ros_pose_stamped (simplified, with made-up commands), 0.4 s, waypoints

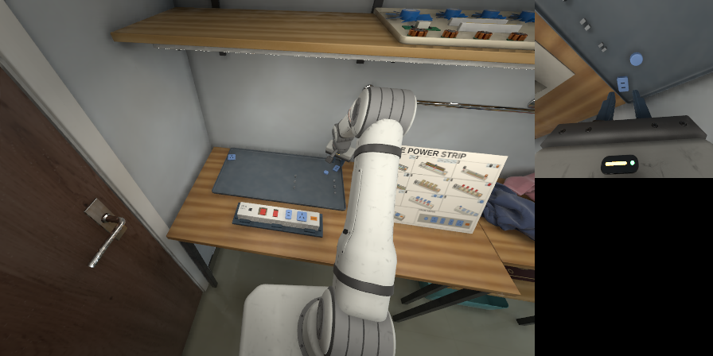R 719 -151 60, 28 -19 -94, 56 83 0, 31. Base. Camera 3 153 726, 67 2 -74, 4 -100 0
pose: {position: {x: 0.7188, y: -0.1510, z: 0.0601}, orientation: {x: 0.290, y: 0.942, z: -0.052, w: 0.163}}
gripper: {position: 0.0307}
base: {forward: 0.0000, left: 0.0000, turn_left: 0.000}

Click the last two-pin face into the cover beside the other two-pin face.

pose: {position: {x: 0.7189, y: -0.1509, z: 0.0218}, orientation: {x: 0.291, y: 0.941, z: -0.052, w: 0.163}}
gripper: {position: 0.0302}
